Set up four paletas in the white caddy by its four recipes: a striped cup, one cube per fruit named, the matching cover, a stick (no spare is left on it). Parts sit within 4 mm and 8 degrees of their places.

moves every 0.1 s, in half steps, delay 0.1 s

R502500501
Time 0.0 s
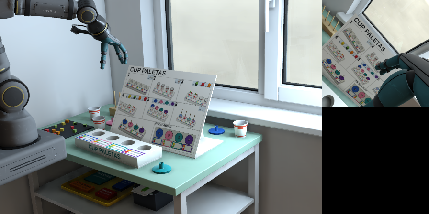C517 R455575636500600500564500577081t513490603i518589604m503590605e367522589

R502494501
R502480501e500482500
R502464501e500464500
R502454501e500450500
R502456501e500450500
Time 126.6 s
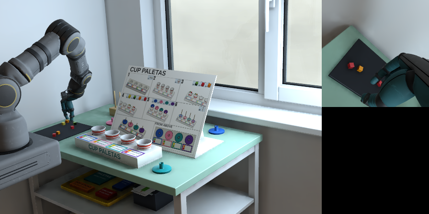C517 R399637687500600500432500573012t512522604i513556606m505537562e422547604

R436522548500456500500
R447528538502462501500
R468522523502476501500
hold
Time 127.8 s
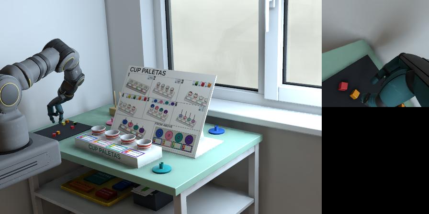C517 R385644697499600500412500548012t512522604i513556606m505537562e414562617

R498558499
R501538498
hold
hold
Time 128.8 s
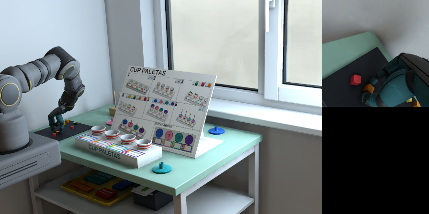C517 R385654697500600500412500548008t512524604i513553606m505537562e413569619

Rt501502499i501496499
Rt500503499i500495499m500500498
Rm500500497
hold
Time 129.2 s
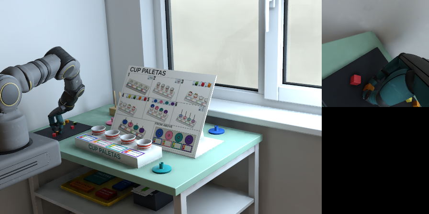C517 R385654697500600500412500548003t513527604i513549605m505537562e413569619

Rt500503499m500500498
hold
hold
hold
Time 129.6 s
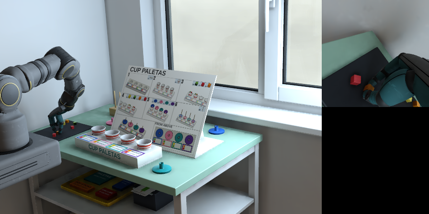C517 R385654697500600500412500548003t513527604i513549606m505537559e413569619

hold
R501498498
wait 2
R505470496500506500500
R511442493500514500500
R530426478500528500500
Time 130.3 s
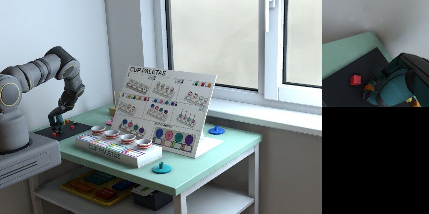C517 R385653697500600500413500549003t513527604i513549606m505537559e413567618

R548434463500536500500
R566450449500542500500
R574466440499544502500
R579478438499546502500
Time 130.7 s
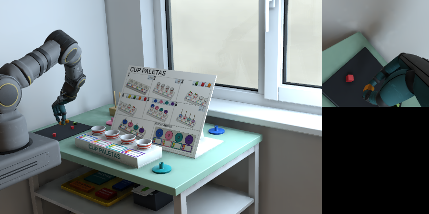C517 R391642693501600501422500562003t513527604i513549606m505537559e419553610

R580484436499546502500
R582488437500544500500
R582490437500544500500
R581490439500544500500
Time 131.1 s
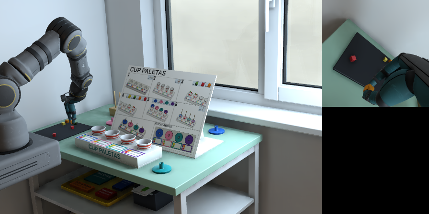C517 R406638681500600501445500584003t513528604i513549606m505537559e424543598

R581492439498544499500
R582492437498544499500
R582492437500544500500
R582492437500544500500
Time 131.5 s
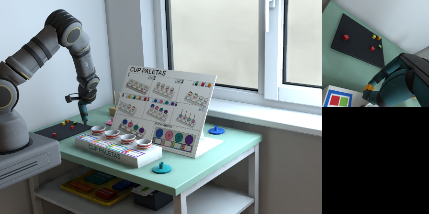C517 R419637671501600501467500594003t513528604i513549606m505537559e427537588

R579490438500544500500
R579490438500544500500
R581492439499544502500
R582492437499544502500
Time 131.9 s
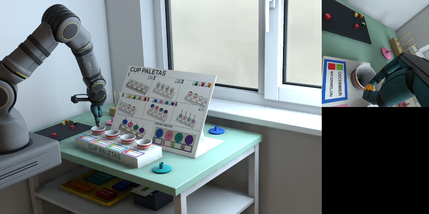C517 R435635659501600501497499600003t513528604i513549606m505537559e428532579

R581492439498544499500
R581490439498544499500
R581492439500544500500
R581492439500544500500
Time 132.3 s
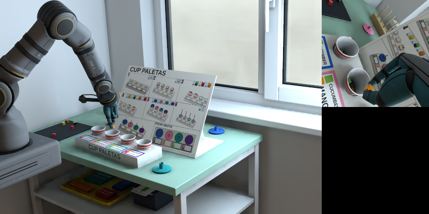C517 R450633648500600500524500597003t513528604i513549606m505537559e426529572

R582492437500546500500
R581494439500546500500
R578500440500544500500
R570510446498538499500
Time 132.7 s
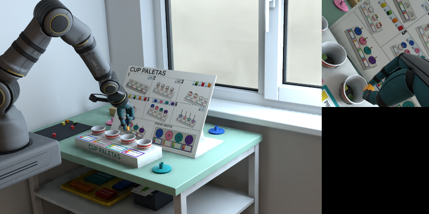C517 R464632637500600500550500587003t513528604i513549606m505537559e425527569

R556516457498532499500
R534514474498522499500
hold
R504502498
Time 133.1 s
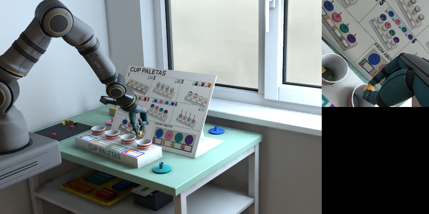C517 R475634629500600500567500574003t513528604i513549606m505537559e425528570

hold
hold
R500500500
hold
R499500502
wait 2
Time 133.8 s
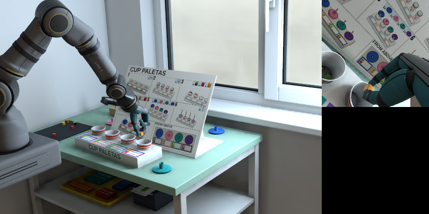C517 R475635629500600500568500573003t513528604i513549606m505537559e425528570

hold
R503514499
R503528499
R503536499
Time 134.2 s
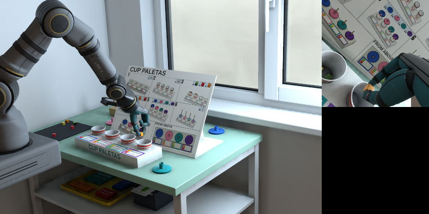C517 R475636629500600500568500573003t513528604i513549606m505537559e426528570

R502532501
hold
R500508500
hold
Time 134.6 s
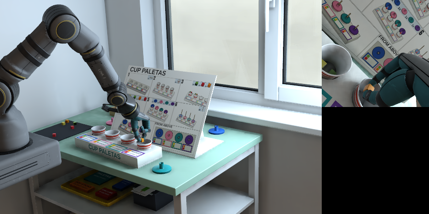C517 R475641629500600500568500573003t513528604i513549606m505537559e430532570

R500500500
hold
Rt500502500
Rt500501500i500499500
Rt500499500i500501500
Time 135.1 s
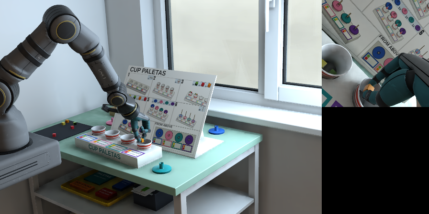C517 R475641629500600500568500573003t512527604i513549606m505537559e430532570

Rt500499500i500502500
Rt500498500i500502500
Rt500497500i499503500
Ri499504500m500500501
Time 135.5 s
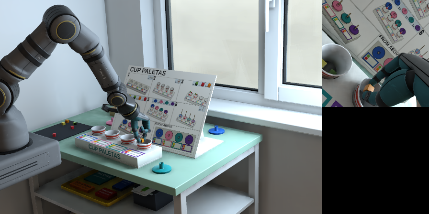C517 R475641629500600500568500573006t512525604i513551606m505537559e430532570

Rt500499500m500500502
hold
Rm500500502
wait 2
R492470505500494500500t500498500i500503499m500500501
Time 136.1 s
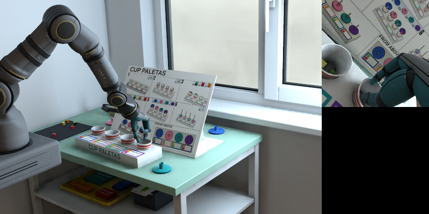C517 R475641629500600500568500573009t512524604i513554606m505537561e430532570

R479444515500490500500
R449438534500482500500i500502500
R421454553500478500500
R401478567500474500500
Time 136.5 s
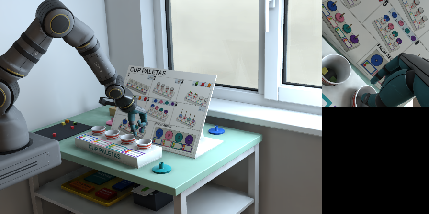C517 R472634632501600500564500577012t512522604i513556605m505537562e425527570

R394494571502474501500
R393504573501474503500e486498531
R393508573499474502500
R391510572500472500500
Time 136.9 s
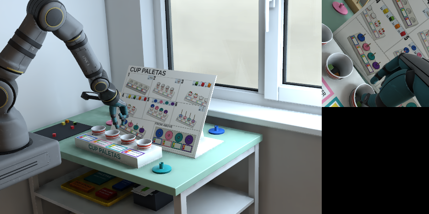C517 R453631644501600500551499586012t512522604i513557605m505537562e419524575

R391510572500472500500
R394510571502474501500
R393510573502474501500
R393512573500474500500
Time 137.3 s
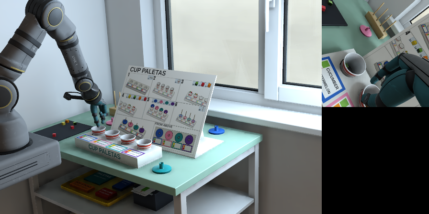C517 R436633655501600500538500593012t512522604i513557605m505537562e416525584

R393510573500474500500
R393510573500474500500
R393510573502474501500
R391510572502472501500
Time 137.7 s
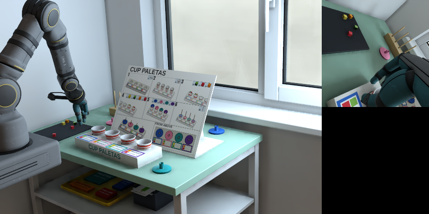C517 R415635669501600500521500598012t512522604i513557605m505537562e410527595

R392512570500472500500
R395514570500474500500
R401516567500476500500
R420522555502480501500
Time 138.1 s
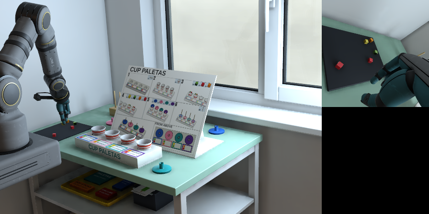C517 R395638682500600500504500600012t512522604i513557605m505537562e400531605

R441526539502484501500
R466520522502490501500
R485510510
hold
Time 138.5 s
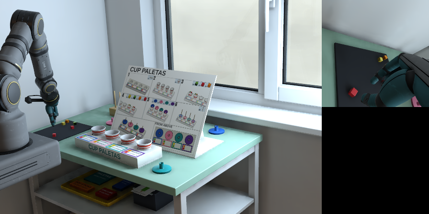C517 R383642690500600500493500600012t512522604i513557605m505537562e394536612

hold
hold
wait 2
R504498498
hold
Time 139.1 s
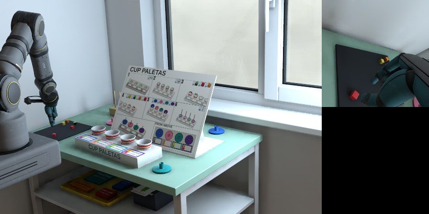C517 R383642691500600501493499600012t512522604i513557605m505537562e394537613

hold
hold
R503524499
R503550499498500499500
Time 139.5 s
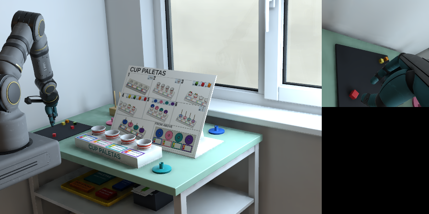C517 R383642690500600501493499600012t512522604i513557605m505537562e394537612

R503562499e535550523
R502554501e533546520
R503534499e526532511
Re511516504
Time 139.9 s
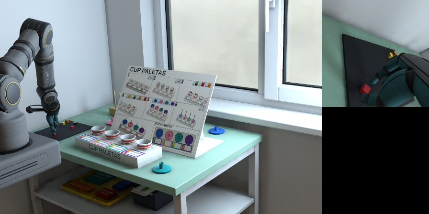C517 R383652690501600500493500600012t512522604i513557605m505537562e399544616

hold
hold
hold
Rt501503500i500497500
Rt501505500i501494500
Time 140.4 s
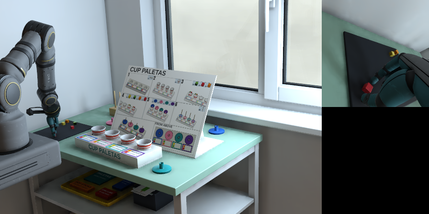C517 R383654690501600500493500600012t512522604i513556605m505537562e400546616

hold
Rt500504500i500495500
Rt500502500i500499500
Rt500503500i500496499m500500499
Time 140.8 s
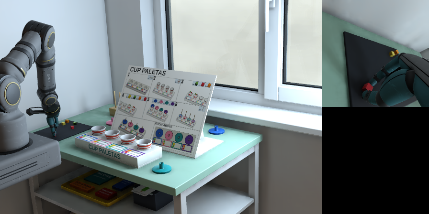C517 R383654690501600500493500600004t513527604i513551606m505537562e400546616

Rm500500498
Rt500503499i500495499m500500497
Rt500503499i501496499
Rm500500498
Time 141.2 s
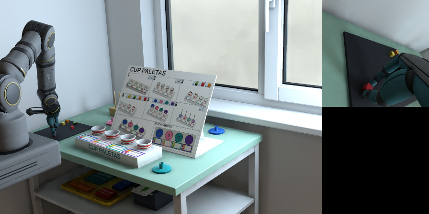C517 R383654690501600500493500600003t513527605i513549605m506537560e400546616

Rt500504499
Ri500497499
R503494499
R508466495499504502500
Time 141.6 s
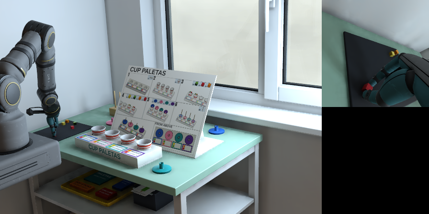C517 R383654690501600500493500600003t513527604i514549605m506537559e400546616

R517436487499508502500
R547424468500516500500
R576432448500522500500
R601452433500526500500
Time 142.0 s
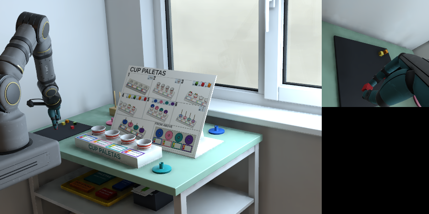C517 R388644687500600500499500600003t513528604i513549605m506537559e398538612

R611468425500526500500
R613482421500526500500
R614486419499526502500
R616490420499526502500
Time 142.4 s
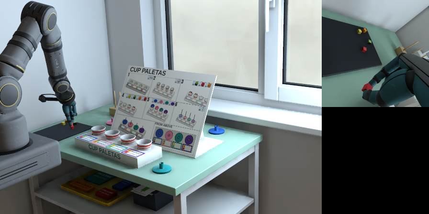C517 R407638674500600500515500599003t513528604i513549605m506537559e407530601

R616490420498528499500
R615490422498528499500
R615488422498526499500
R615490422500526500500
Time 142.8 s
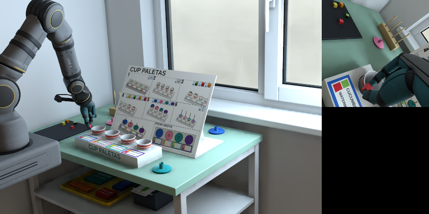C517 R427636661500600500531500595003t513528604i513549605m506537559e415527589

R616490420500526500500
R613490421500526500500
R615490422500526500500
R615490422500528500500
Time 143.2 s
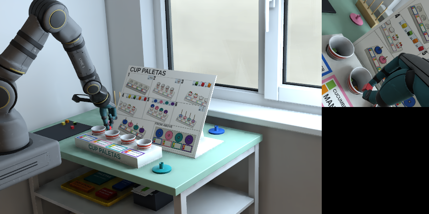C517 R448634647500600500546500589003t513528604i513549605m506537559e420526578

R615492422499528502500
R612494423499526502500
R607498427498524499500
R591508438499522497500
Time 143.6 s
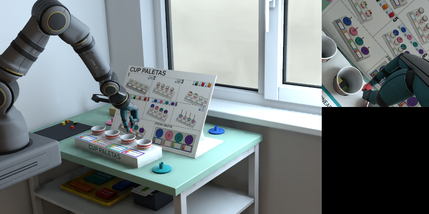C517 R466633635499600500558501581003t513528604i513549605m506537559e423526571

R568516453498518499500
R540516473500512500500
hold
hold
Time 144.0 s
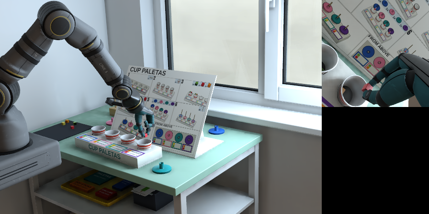C517 R479635626499600500567501574003t513528604i513549605m506537559e427529568

hold
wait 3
R499500502
hold
hold
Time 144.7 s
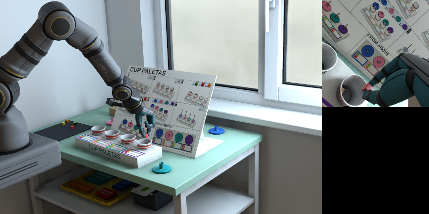C517 R480635626500600500568500573003t513528604i513549605m506537559e427530568

hold
R500512500
R499524497
R499532497
R499528497
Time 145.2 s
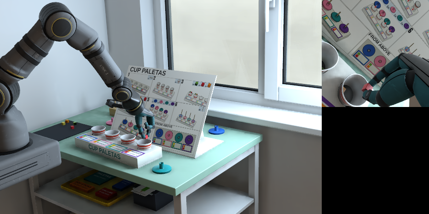C517 R479637625500600500568501573003t513528604i513549605m506537559e429531568

R500518500t501504499
hold
hold
hold
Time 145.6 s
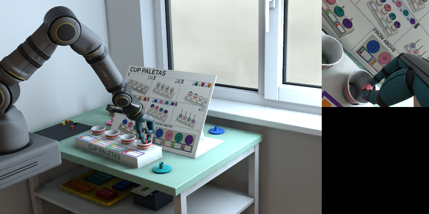C517 R479641625499600500568501574003t513528604i513549605m506537559e431533567

Rt501503499i500498499
Rt500501500i500499500
Rt500499500i500501500
Rt500498500i500501500
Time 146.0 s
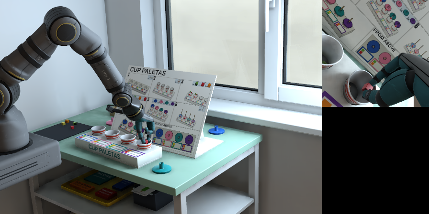C517 R479641625500600500568500573003t513528604i513549605m506537559e431533567

Rt500498500i500502500
Rt500497500i500503500
Rt500498500i500504500m500500501
Rt500499500m500500502
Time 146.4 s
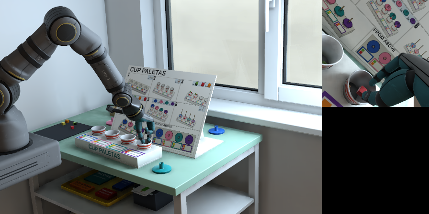C517 R479641625500600500568500573007t513525604i513551605m506537559e431533567

hold
Rm500500502
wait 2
R505478496m500500501
R512456488
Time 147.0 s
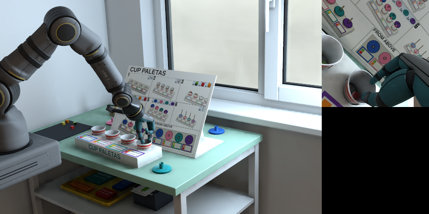C517 R479641625500600500568501573009t513524604i513554605m506537561e431533567

R527444474
R539448463
R544462459
R539474463
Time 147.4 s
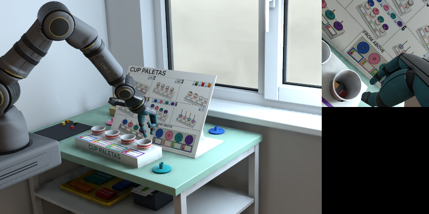C517 R482634623500600500568500573009t513524604i513554605m506537562e427529565

R525486478
hold
hold
hold
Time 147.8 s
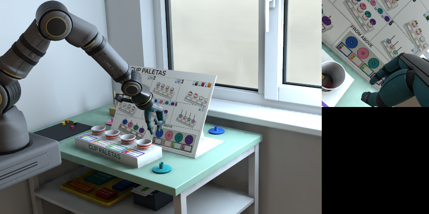C517 R488630617499600500568501573009t513524604i513554605m506537562e427529562

R506512475501510498500t500497500i500503500
R511524451501520498500t500495500i500505500
R516538428501528498500t500496500
R517544422500532500500
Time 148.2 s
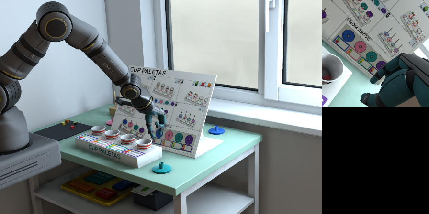C517 R489631613500600500572500570013t513522604i513557605m506537562e428529560

R515548432500530500500
R511544451500524500500e519522476
R507530474498516499500e514516485
Re507508492
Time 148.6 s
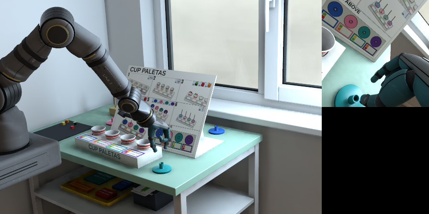C517 R492640601500600501583499555016t513520604i513559605m506537562e430533555

hold
R500500500500500500500
hold
hold
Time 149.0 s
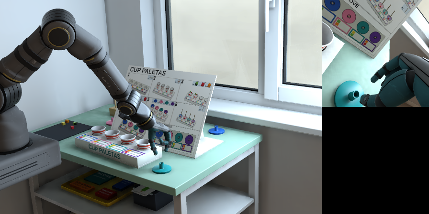C517 R492641600500600500585500553016t513520604i513559605m506537562e431534554

R500526500
R500550500
R498564499
R500558500
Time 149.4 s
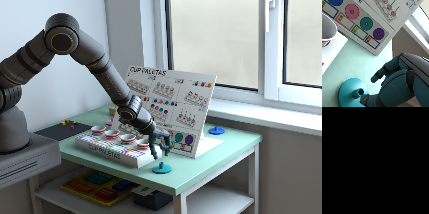C517 R492647599500600500585500553016t513520604i513559605m506537562e434537552

R500538500
hold
hold
hold
